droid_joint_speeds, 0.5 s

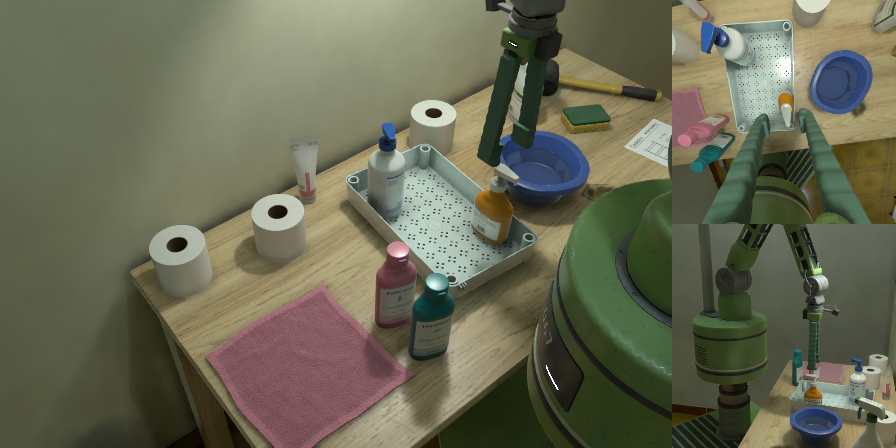R joints 75 29 127 1 25 -22, 185 -411 239, 0 1 -100, -81 -59 -1, 61. Torso joints 110. Camera 469 472 942, 1 -70 -71, -100 1 -2

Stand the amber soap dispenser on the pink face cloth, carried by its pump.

[0.01, 0.03, -0.01, 0.00, -0.02, -0.01, 0.57, 0.000]
